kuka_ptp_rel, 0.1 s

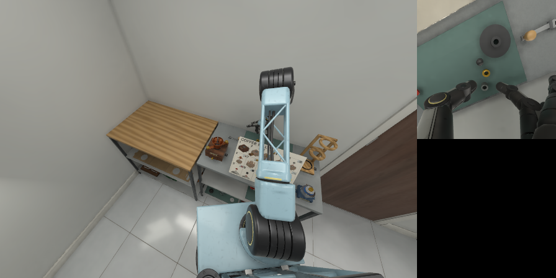R joints 11 58 -21 85 30 41 -79, 763 -309 113, 4 2 -100, 83 55 4, 40, tips 0 -33 175, 30 124 157, 0 31 178, -30 125 157. Torso joints 660. Base. Camera 17 197 987, 64 -5 -77, -8 -100 0

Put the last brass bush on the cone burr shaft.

PTP_REL {A1 -0.51, A2 1.17, A3 -0.62, A4 -0.67, A5 0.53, A6 0.09, A7 -0.23}
GRIP(40.2)
